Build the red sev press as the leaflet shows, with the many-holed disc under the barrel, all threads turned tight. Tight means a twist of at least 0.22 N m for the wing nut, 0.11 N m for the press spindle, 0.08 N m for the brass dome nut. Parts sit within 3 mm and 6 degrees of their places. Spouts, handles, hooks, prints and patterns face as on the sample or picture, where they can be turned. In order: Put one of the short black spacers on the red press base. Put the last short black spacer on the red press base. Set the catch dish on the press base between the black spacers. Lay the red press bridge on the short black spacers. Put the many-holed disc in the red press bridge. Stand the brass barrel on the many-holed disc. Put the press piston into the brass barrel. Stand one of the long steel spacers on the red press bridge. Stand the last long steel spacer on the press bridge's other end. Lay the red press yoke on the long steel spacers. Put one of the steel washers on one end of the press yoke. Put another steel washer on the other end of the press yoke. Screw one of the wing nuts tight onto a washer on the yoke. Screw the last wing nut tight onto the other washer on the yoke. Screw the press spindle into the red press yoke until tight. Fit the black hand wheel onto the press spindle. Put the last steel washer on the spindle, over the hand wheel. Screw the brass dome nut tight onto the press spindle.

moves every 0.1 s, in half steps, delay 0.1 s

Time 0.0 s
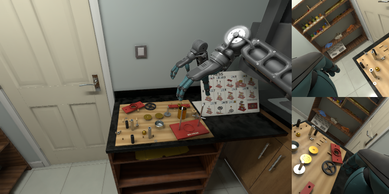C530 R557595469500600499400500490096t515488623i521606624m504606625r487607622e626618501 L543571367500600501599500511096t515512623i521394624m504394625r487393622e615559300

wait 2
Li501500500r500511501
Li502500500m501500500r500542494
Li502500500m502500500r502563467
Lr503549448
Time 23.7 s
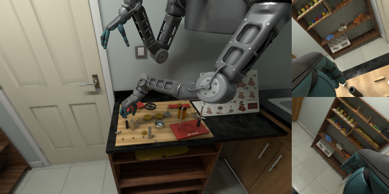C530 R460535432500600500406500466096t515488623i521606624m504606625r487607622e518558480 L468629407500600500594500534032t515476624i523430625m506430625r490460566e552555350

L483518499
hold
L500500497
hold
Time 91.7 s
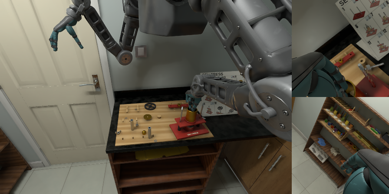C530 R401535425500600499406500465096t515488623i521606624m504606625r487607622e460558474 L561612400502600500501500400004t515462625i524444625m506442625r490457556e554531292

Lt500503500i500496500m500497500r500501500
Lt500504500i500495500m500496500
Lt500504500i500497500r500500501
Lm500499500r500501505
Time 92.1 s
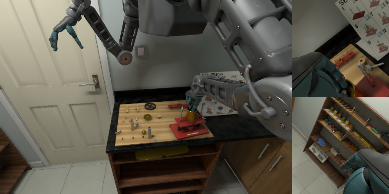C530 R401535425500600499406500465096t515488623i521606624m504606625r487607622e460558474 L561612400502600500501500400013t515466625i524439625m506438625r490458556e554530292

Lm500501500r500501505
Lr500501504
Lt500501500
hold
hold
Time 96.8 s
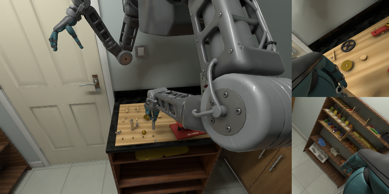C530 R401535425500600499406500465096t515488623i521606624m504606625r487607622e460558474 L510618392501600500527500404008t516464624i524440625m506441625r490458556e537533289

L582448550
L584446546503500500500e549504515
L587444540e547498514
L587442534501500499500
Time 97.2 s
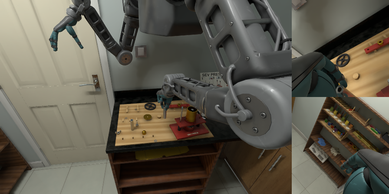C530 R401535425500600499406500465096t515488623i521606624m504606625r487607622e460558474 L527607402501600501527501404008t516464624i524440625m506441625r490458556e548534292

L589442533
L588444526501500499500
L587446519
L587450510
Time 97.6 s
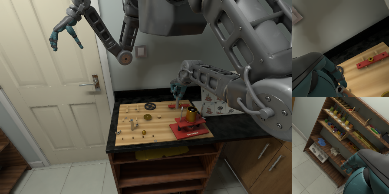C530 R401535425500600499406500465096t515488623i521606624m504606625r487607622e460558474 L545596408501600502527502404008t516464624i524440625m506441625r490458556e559530294

L589460500
L590470492503500500500
L590482484
L585488480
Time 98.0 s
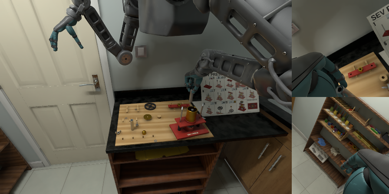C530 R401535425500600499406500465096t515488623i521606624m504606625r487607622e460558474 L563588407501600504526503404008t516464624i524440625m506441625r490458556e568521293

L566496481501500499500
L542500487
L520502493
hold
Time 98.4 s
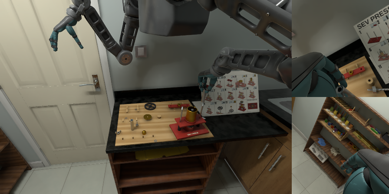C530 R401535425500600499406500465096t515488623i521606624m504606625r487607622e460558474 L575587404502600505526504404008t516464624i524440625m506441625r490458556e570516291

hold
hold
hold
Lt500487495i498507498r500499500
hold
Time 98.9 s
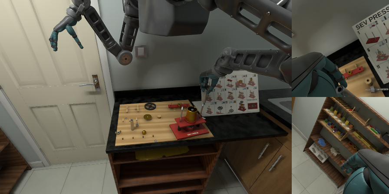C530 R401535425500600499406500465096t515488623i521606624m504606625r487607622e460558474 L576587404502600505526504404008t516464624i524440625m506441625r490457556e570516291

hold
hold
L500502500499500501500
L500502500498500504500
L500504503
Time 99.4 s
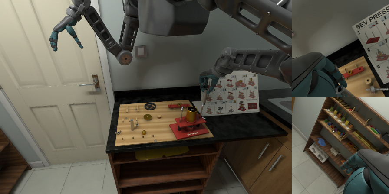C530 R401535425500600499406500465096t515488623i521606624m504606625r487607622e460558474 L576587404501600504526503404008t515464623i524440625m506441625r490457556e570516291

L499504501
L500506500499500501500
L500508500
L500512500
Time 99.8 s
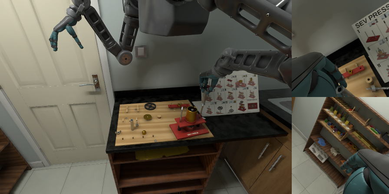C530 R401535425500600499406500465096t515488623i521606624m504606625r487607622e460558474 L576588404500600503526503404008t515464623i524440625m506441625r490457556e571517292

L500512500e493510501
L500510500
hold
hold
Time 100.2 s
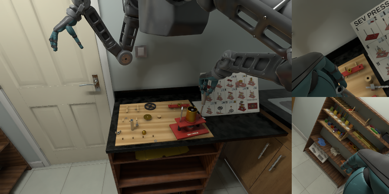C530 R401535425500600500406500465096t515488623i521606624m504606625r487607622e460558474 L576590404500600503526503404008t515464623i524440625m506441625r490457556e570519292

hold
L500510500
L500526500
L500546500
L500562500
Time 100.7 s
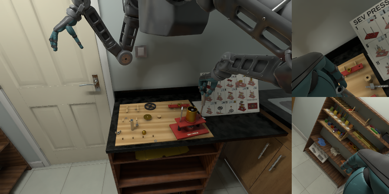C530 R401535425500600499406500465096t515488623i521606624m504606625r487607622e460558474 L576593404500600503526503404008t515464623i524440625m506441625r490457556e569520293

L499578496
L497580497
L500568500
L500558500
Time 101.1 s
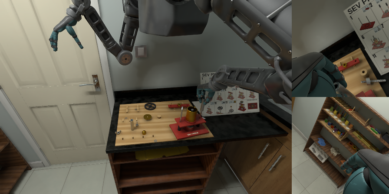C530 R401535425500600500406500465096t515488623i521606624m504606625r487607622e460558474 L576608404500600503526503404008t515464623i524440625m506441625r490457556e568526296

L500538500
L500520500t501490497i499506498m500504498
L500508500t500497499i500502499m500501499
Lt500501500i500499500m500499500
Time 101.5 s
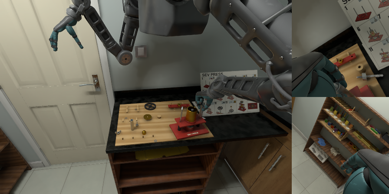C530 R401535425500600499406500465096t515488623i521606624m504606625r487607622e460558474 L576615404500600503526503404009t515465623i524440625m506441625r490457556e568528298

Lt500503500i500497500m500497500
Lt500505500i500495500m500495500
Lt500507500i500493500m500492500r500502504
Li500496501m500495501r500503506
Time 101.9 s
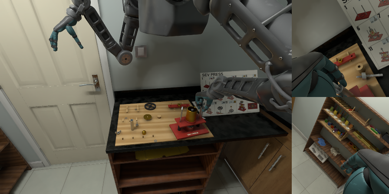C530 R401535425500600499406500465096t515488623i521606624m504606625r487607622e460558474 L576615404500600503526503404017t515469624i524436625m506437625r490457556e568528298

Lt500503501r500503507
Lr500501506
hold
hold
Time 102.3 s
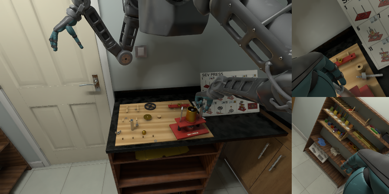C530 R401535425500600499406500465096t515488623i521606624m504606625r487607622e460558474 L576615404500600503526503404025t514473624i524433626m506433626r490460564e568528298

L500482500r500500501
L497460500t501503500i500497500m500497500
L484440501e494482481
L463436501m500497500
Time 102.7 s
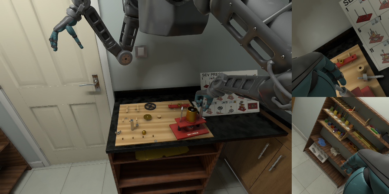C530 R401535425500600499406500465096t515488623i521606624m504606625r487607622e460558474 L575610404500600503526503404028t515475625i524431626m506432626r490460566e568526296

L428452498500498500500
L402474496
L385488498500496500500
L381494499
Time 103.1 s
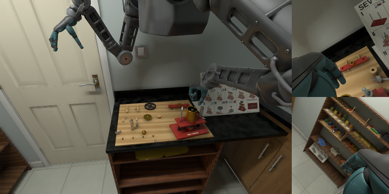C530 R401535425500600499406500465096t515488623i521606624m504606625r487607622e460558474 L560602403500600503527503404031t515476625i524430626m506430626r490460566e562526292

L384502499497496500500e444534497
L384514499
L388528498500498500500
L390538497500498500500
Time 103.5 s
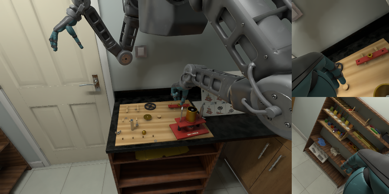C530 R401535425500600500406500465096t515488623i521606624m504606625r487607622e460558474 L536603404500600501530501405031t515476625i524430626m506430626r490460566e550533292

L390542497500496500500
L390542500
L390542497499496499500
L390542497e419524514
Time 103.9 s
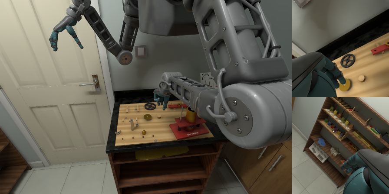C530 R401535425500600500406500465096t515488623i521606624m504606625r487607622e460558474 L513612403500600501532501405031t515476625i524430626m506430626r490460566e536539295

L390542500e417518515
L388542498500498500500e421514517
L391540498500496500500e424512520
L397538496499496501500
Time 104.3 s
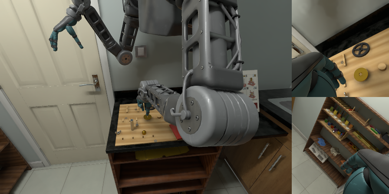C530 R401535425500600500406500465096t515488623i521606624m504606625r487607622e460558474 L490621402501600500534500406031t515476625i524430626m506430626r490460566e520542298

L419530497
L446522497500498500500
L475512499
hold
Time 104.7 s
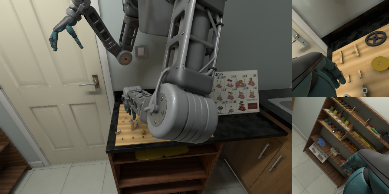C530 R401535425500600500406500465096t515488623i521606624m504606625r487607622e460558474 L475626402500600500535500406031t515476625i524430626m506430626r490460566e511543301

L500500500
hold
hold
L503510500
L503520500
